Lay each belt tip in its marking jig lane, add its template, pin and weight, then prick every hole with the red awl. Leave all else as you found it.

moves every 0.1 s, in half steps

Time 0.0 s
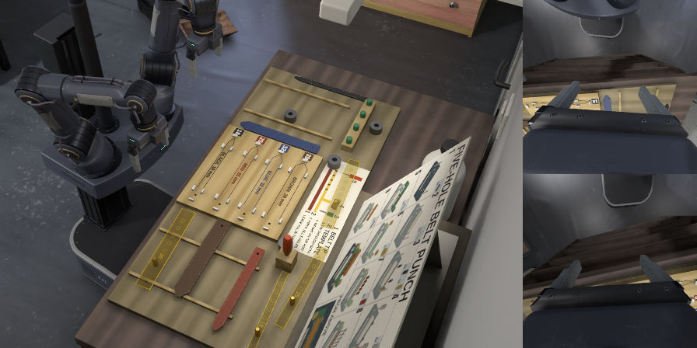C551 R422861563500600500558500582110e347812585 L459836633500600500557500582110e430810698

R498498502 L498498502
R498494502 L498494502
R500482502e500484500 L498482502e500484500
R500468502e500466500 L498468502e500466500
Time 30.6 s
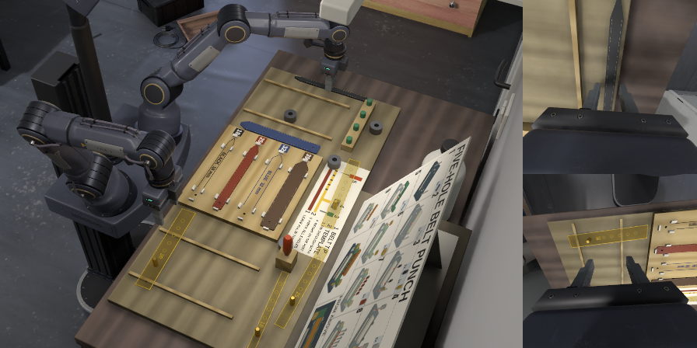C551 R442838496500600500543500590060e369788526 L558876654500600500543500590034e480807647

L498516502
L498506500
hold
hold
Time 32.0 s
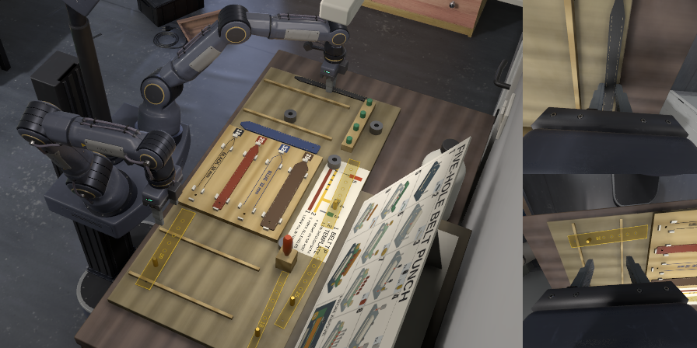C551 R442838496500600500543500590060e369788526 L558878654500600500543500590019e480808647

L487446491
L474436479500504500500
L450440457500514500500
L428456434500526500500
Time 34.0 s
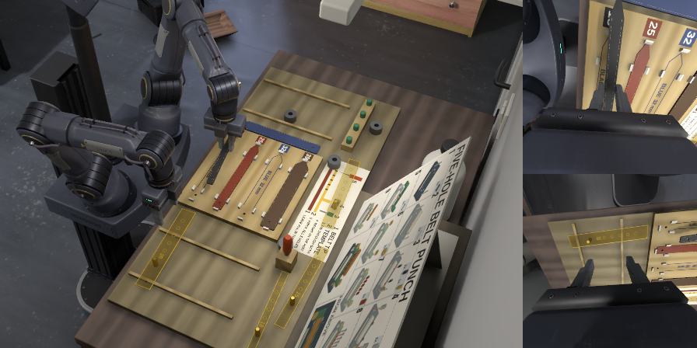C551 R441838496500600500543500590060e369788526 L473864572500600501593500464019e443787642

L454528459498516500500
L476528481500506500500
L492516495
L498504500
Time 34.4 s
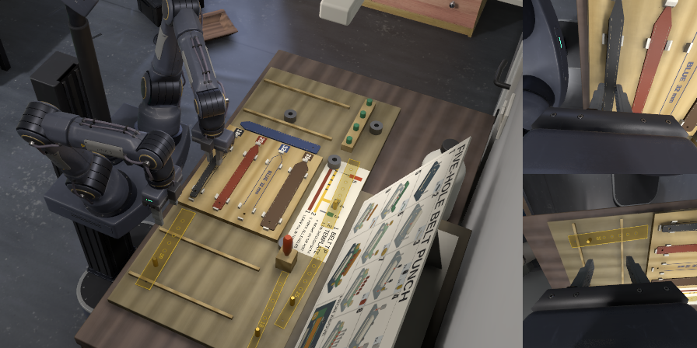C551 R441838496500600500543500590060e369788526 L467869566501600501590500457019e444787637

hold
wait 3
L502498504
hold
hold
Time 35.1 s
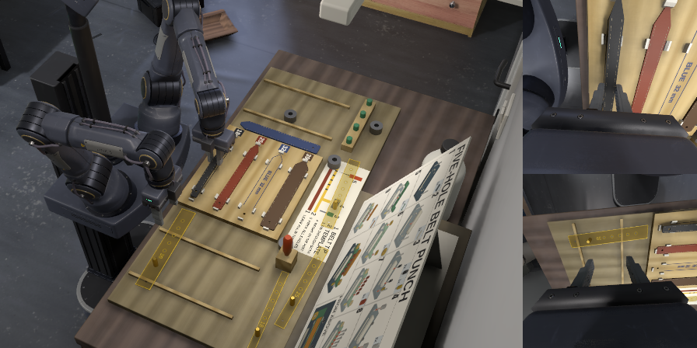C551 R441838496500600500543500590060e369788526 L467869566501600500590500457019e444787637

hold
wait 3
L495508506498500502500
L493518507
L493520507
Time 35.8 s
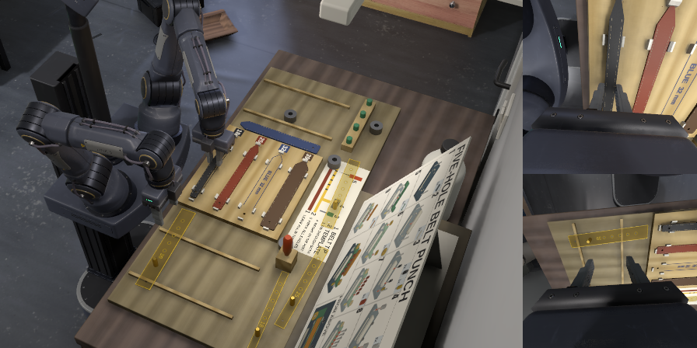C551 R441838496500600500543500590060e369788526 L467871566500600500590500457019e444787638

L496520504
L498518502
L500512502500502500517
L500506504
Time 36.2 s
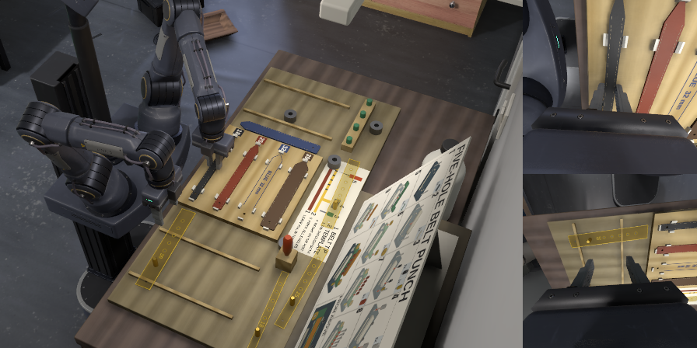C551 R441838496500600500543500590060e369788526 L466875567500600500590500457019e445787637

L498502504
hold
hold
hold
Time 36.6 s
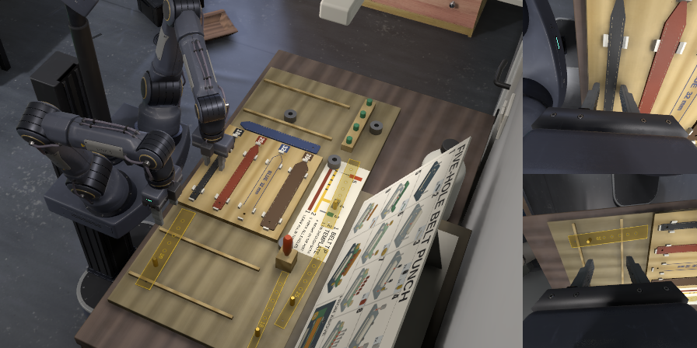C551 R441838496500600500543500590060e369788526 L466875567500600500590500457036e445787637

hold
hold
R491498491500500500469 L500486502
R480498478500498500500 L500470502500498500500
R469500467 L498444504500488500500
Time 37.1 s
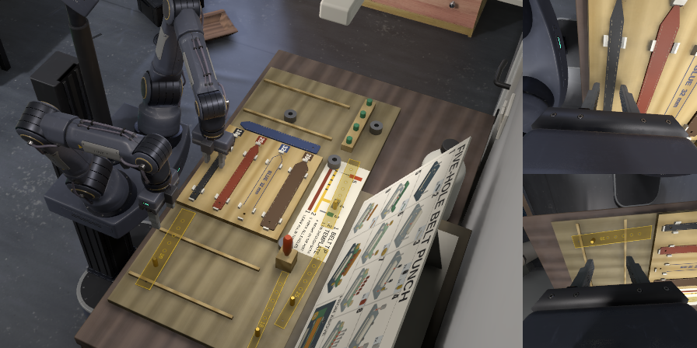C551 R439838493500600500542500591060e369788526 L466871567500600500591500458036e444787637

R464504462 L499424506500478500500
R467516466 L505418513500468500500
R475534471500498502500 L510420519500462500500
R482556480 L515428530500460500500
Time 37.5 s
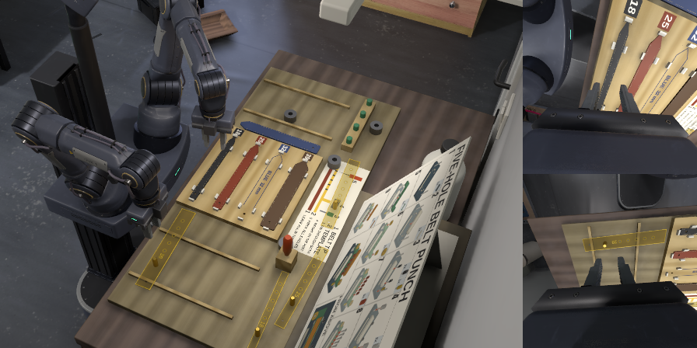C551 R433842486500600500542500591029e366789526 L468855569500600499598500478036e442786642

R487572487498498500500 L522434538500460500500
R491580493498496498500 L527442551500460500500
R492582495 L534448564500458500500
R496564500500498500500 L541460571500456500500
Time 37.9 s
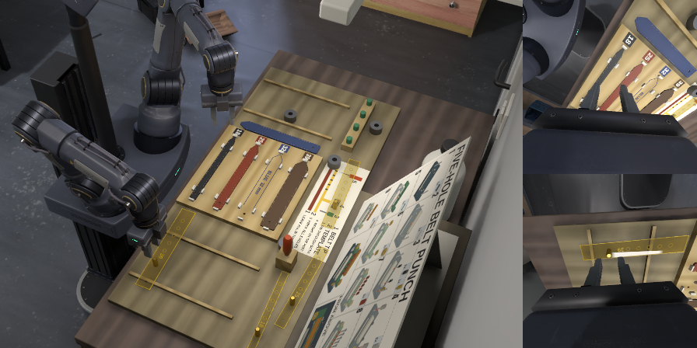C551 R431861483500600500540500592029e367789526 L475841581500600499599500513036e440786650

R498542502 L544472577500454500500
R498518502 L548482585500452500500
R498502502 L551488592502450500500
L556494598502446500500
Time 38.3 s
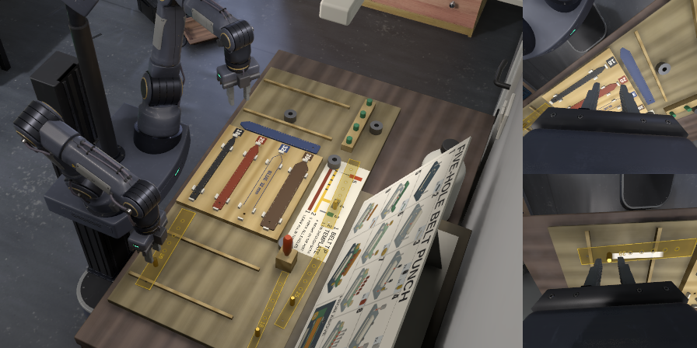C551 R431865483500600500539500592029e368789526 L486838600500600499587500549036e438787660

L560500603500442500500
L560500603500442500500
L558500600500444500500
L553500594500448500500
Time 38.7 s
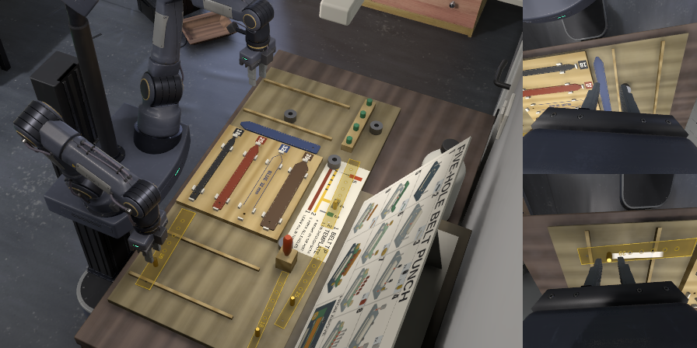C551 R431865483500600500539500592029e368789526 L499838622500600499559501581036e436788667

L543500575502458500500
L529498553502472500500
L517498532500484500500
L507498515
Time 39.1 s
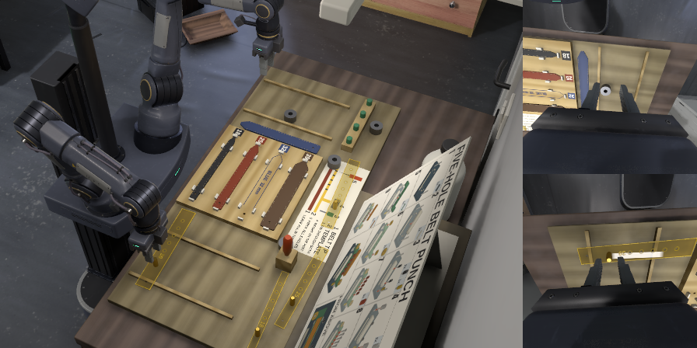C551 R431865483500600500539500592029e368789526 L505838631499600499543501590036e436788667

L501500506
hold
hold
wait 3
L496498500
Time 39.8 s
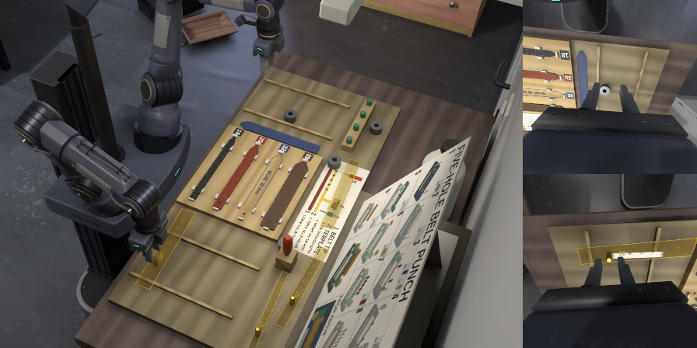C551 R431865483500600500539500592029e368789526 L505838632499600499543501590036e436788667

L494498499
L496498500
hold
hold
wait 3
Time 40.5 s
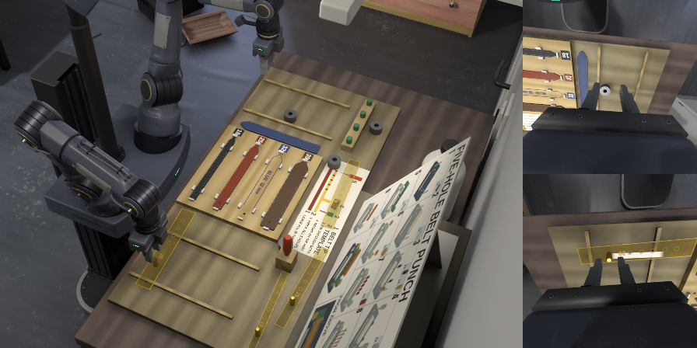C551 R431865483500600500539500592029e368789526 L505838631499600499543501590036e436788667

R500514500
R500532498
R500540498
R498536498
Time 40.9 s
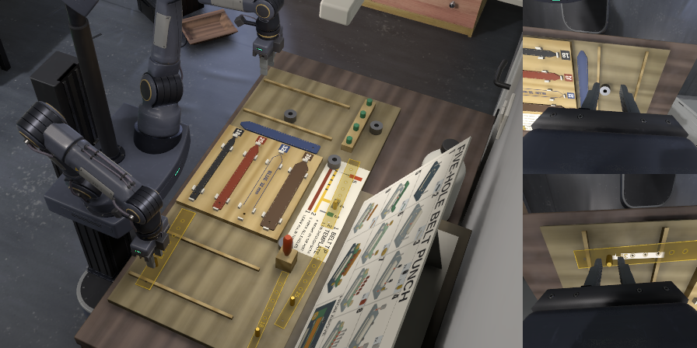C551 R432871483500600500539500592029e370789525 L505838631499600499543501590036e436788667

R498526500
R498516502
R498508502
hold
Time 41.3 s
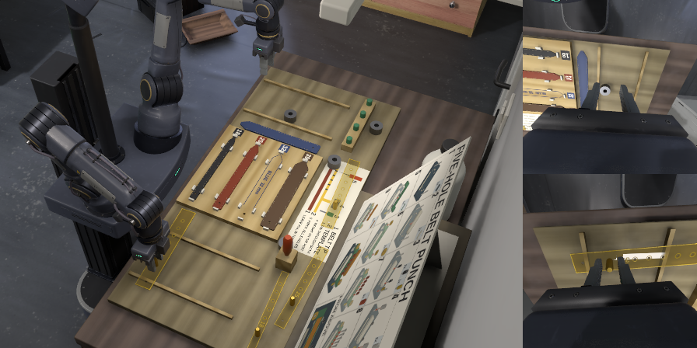C551 R432875482500600500539500592029e371789524 L505838631499600499543501590036e436788667

hold
R498498502500500500480
hold
hold
hold
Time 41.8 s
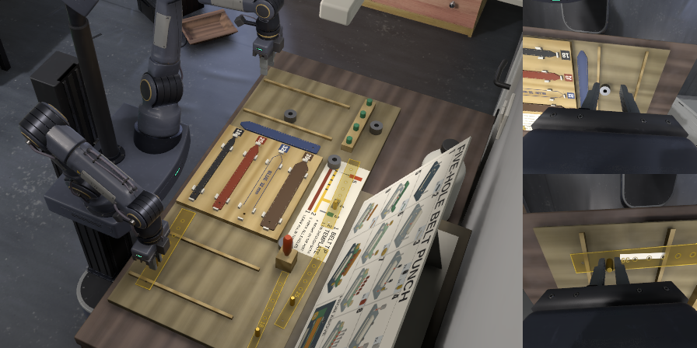C551 R431875482500600500539500592013e371789524 L505838631499600499543501590036e436788667

hold
hold
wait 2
R500484502
R504470504
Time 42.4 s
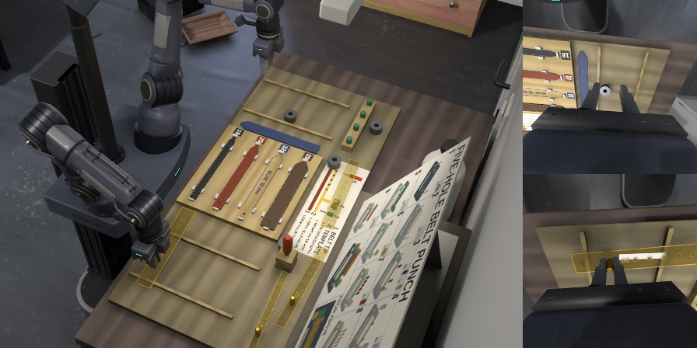C551 R432873482500600500539500592012e371789524 L505838631499600499543501590036e436788667

R522462516
R547464529
R578476544
R599492556500502498500
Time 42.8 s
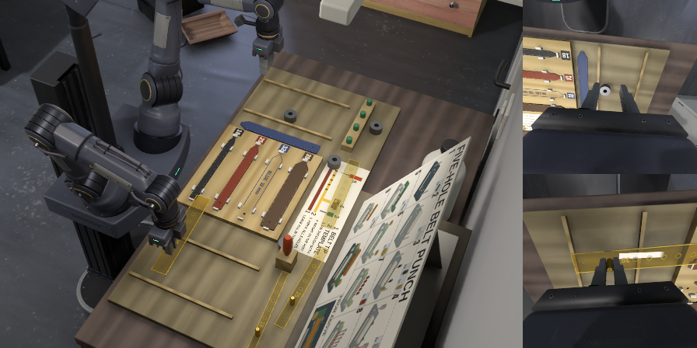C551 R445867490500600500540500592012e375789523 L505838631499600499543501590036e436788667

R606498563
R610498564500502498500
R608498563500502500500
R608500563500502500500
